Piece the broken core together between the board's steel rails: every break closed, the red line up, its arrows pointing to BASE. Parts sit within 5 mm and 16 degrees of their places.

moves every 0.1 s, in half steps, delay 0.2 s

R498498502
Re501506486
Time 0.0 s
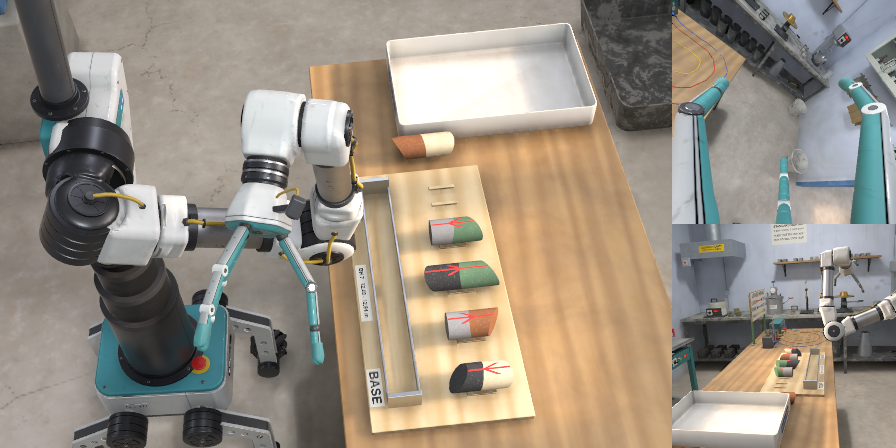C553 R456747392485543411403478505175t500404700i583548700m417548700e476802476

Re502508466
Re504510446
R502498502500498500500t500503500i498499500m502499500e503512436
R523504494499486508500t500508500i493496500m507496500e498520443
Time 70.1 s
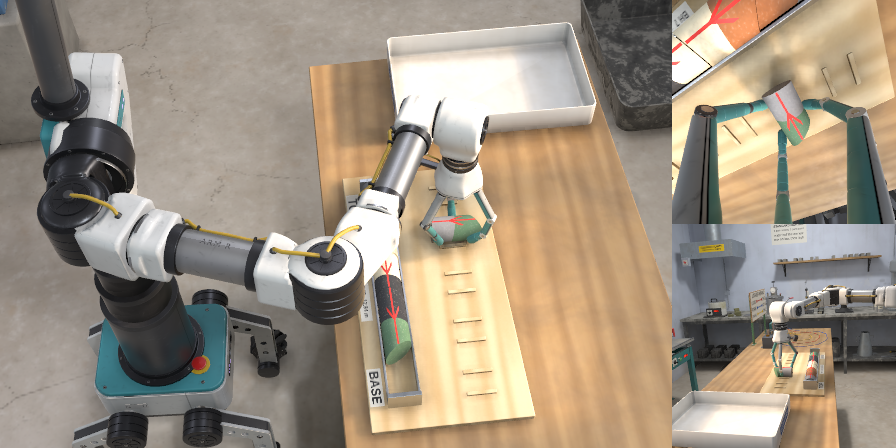C553 R534843503500600501581500558054t500468698i531519700m472514699e480764428

R487438470500456500500t500511498i475485493m514493496
R480444458498452500500
R476456441498450500500
R470468426500450500500m513500497e469488432
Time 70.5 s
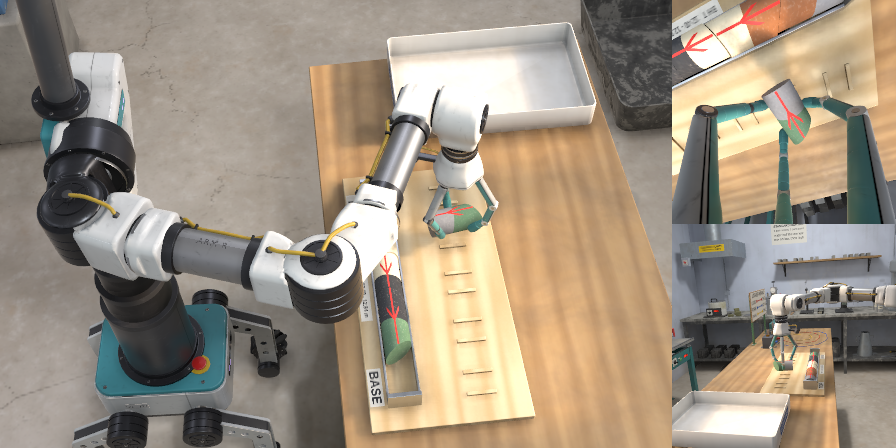C553 R533834500500600501569499573052t500469698i532518700m473512698e478760424

R467480414500450502500i476484493m513502498e462492424
R465488410500452500500
R463494408500452500500i476483493m514503498
R463496408498452500500
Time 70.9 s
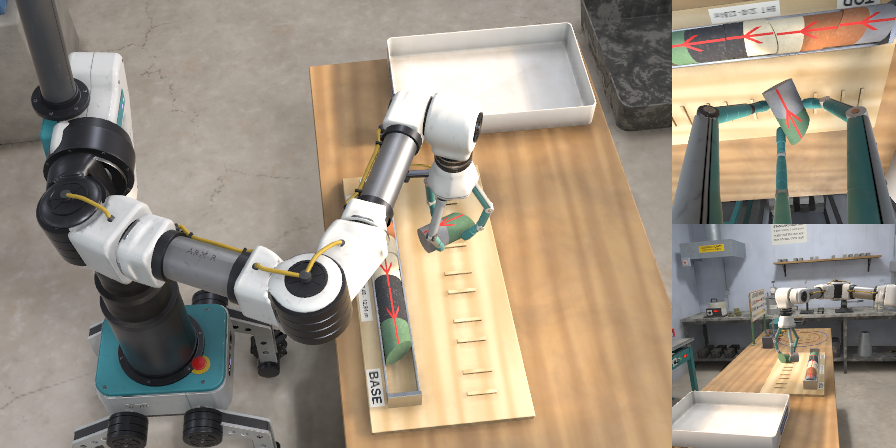C553 R530830490501600501548499588051t500470698i532519700m474510698e474758415

R463496408498450502500
R463496410498450502500
R463496410500450502500m514503497
R461496409500450500500e439504431
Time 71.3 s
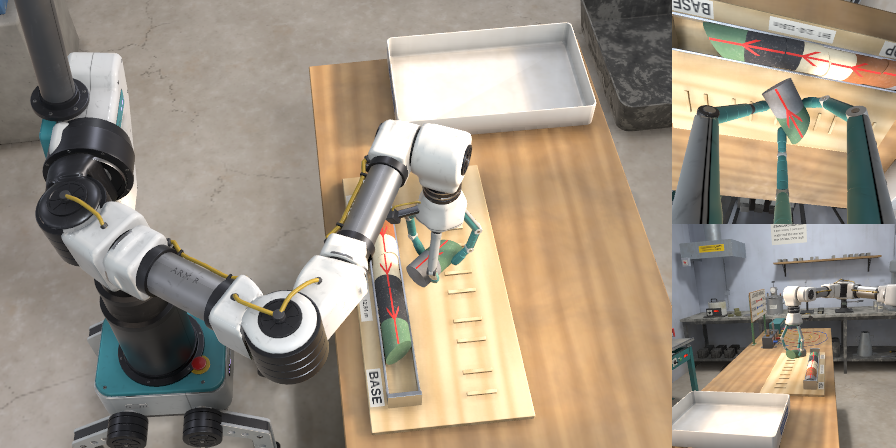C553 R523830472501600500518499598051t500470698i533518700m474511698e464760399

R461496407500450500500e435500433
R463496410498450500500
R463496408498450502500m514504497
R465496410498450502500
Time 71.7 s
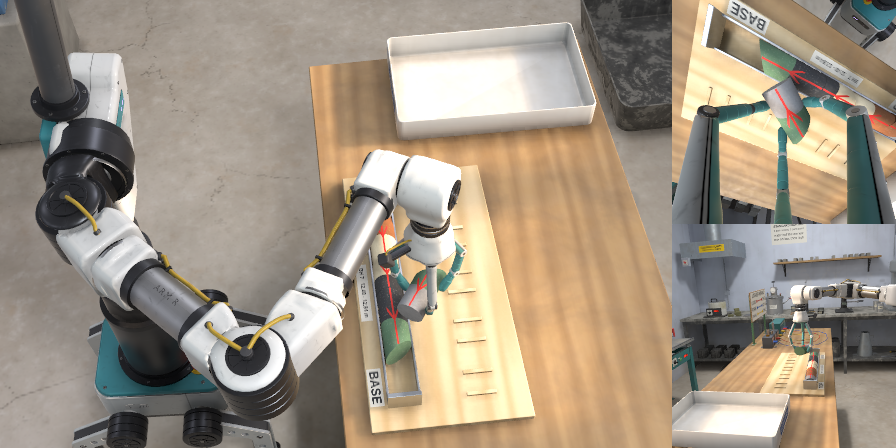C553 R518830456501600501490499599051t500470698i533518700m475511698e453760387

R465496414498450502500
R470496424500452500500
R474496439500456500500
R479496454500462500500
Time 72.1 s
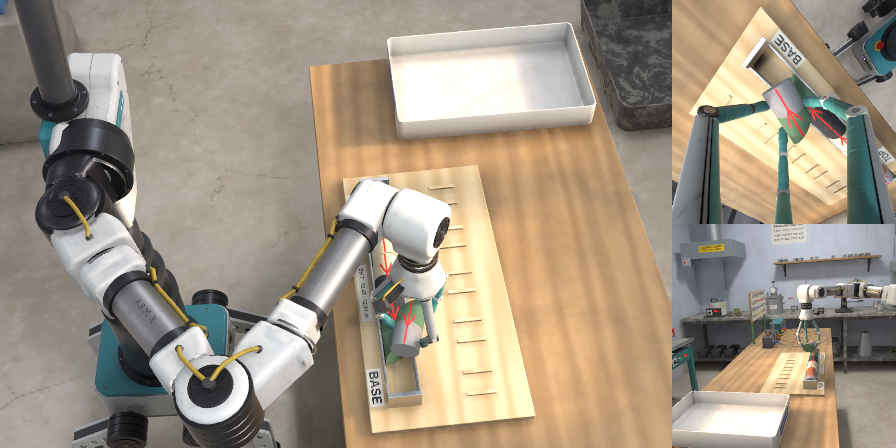C553 R512830441500600500462500592051t500470698i534518701m476512698e443762379

R485496470498474500500i473486492m510496497
R492494485
R494494495498494500500
Rt500509498i476484493m513500497
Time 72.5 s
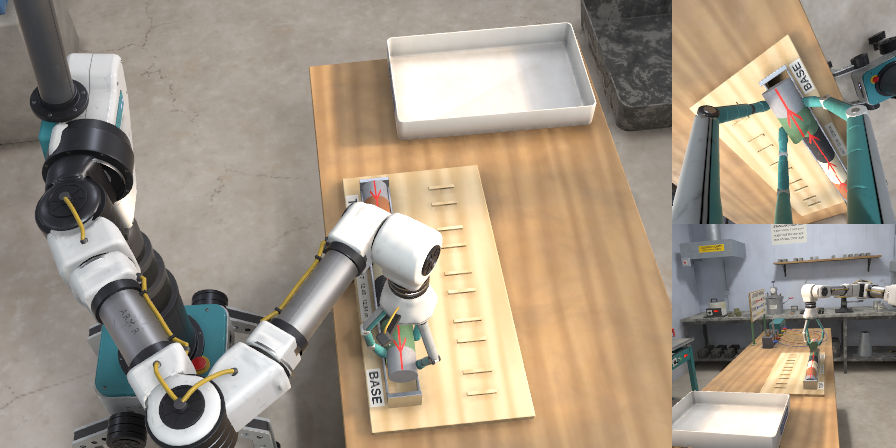C553 R509830433500600501444500583050t500470698i533519700m475511698e437762375

hold
Ri477482493m514502497
R498496502
R498502504498494500500
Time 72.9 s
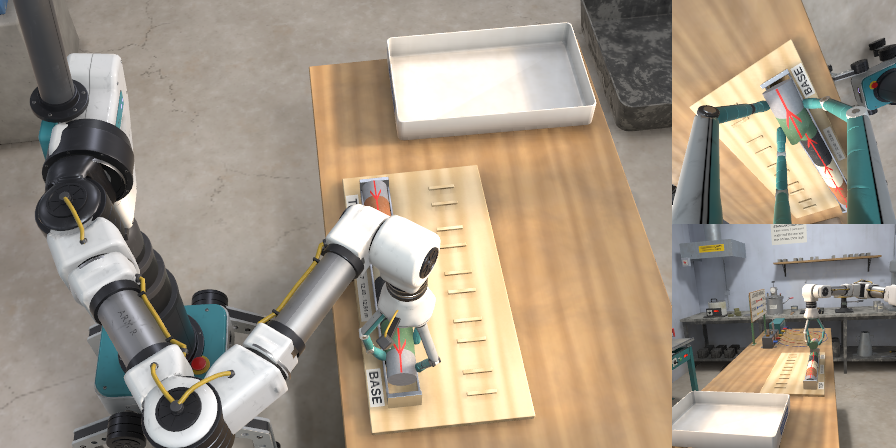C553 R509830433500600500443500582050t500470698i532519700m474510698e437762375

R497510506496488500500
R497524506496486500500
R498534504
R498540500m514502497
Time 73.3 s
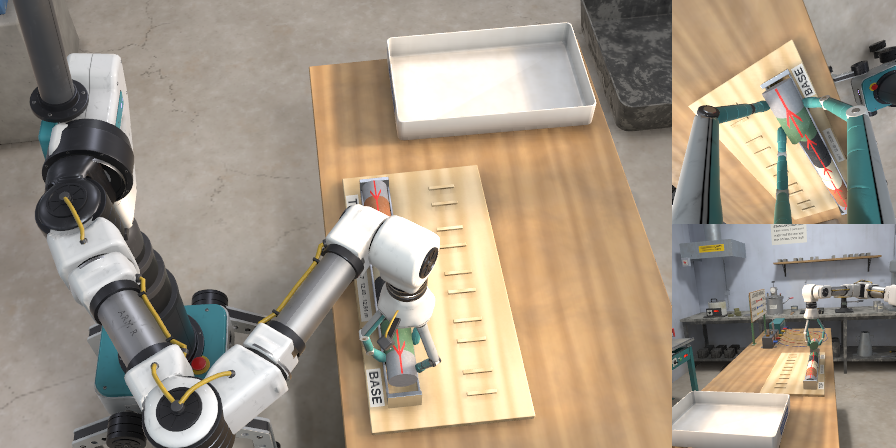C553 R509832433501600499440501580050t500470698i533518700m475510697e438763376

R498540500500500500500e500510500
R498536500e500508500
R498530500i476482493
R498522502
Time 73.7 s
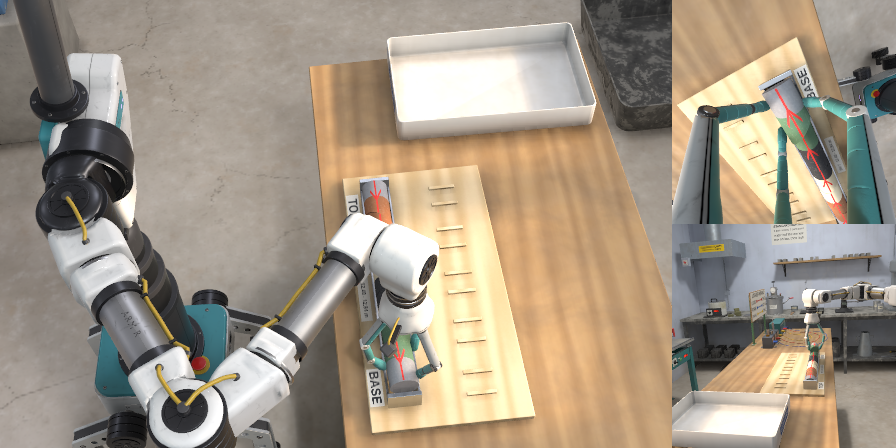C553 R509839433500600498437502578050t500470698i533518700m475511697e438765376

R498516502
R498510504m514503498
R498508504t500507498i482486495m509501498
R496504504t500502500i494495499m503501500
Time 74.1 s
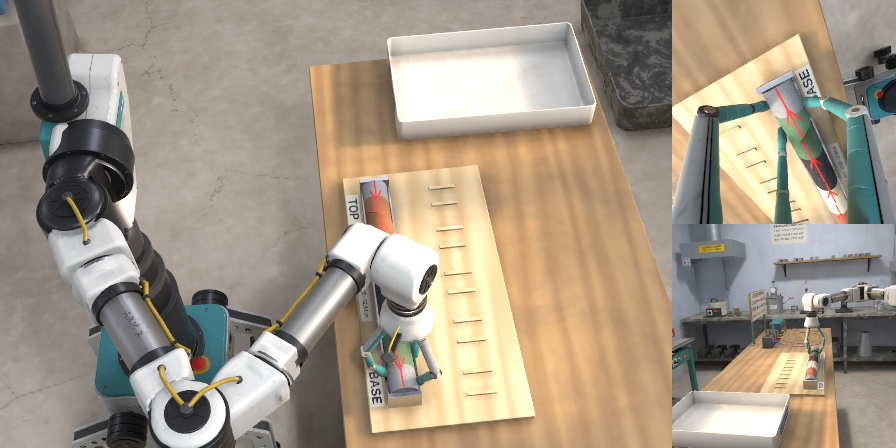C553 R509843433501600499438502578050t500470698i533518700m475511697e438766375

Rt500499500i500501500m500501500
R496502502t500499500i501501500m499502500
Rt500499500i502502501m499502500
Rt500498500i502501500m498502500
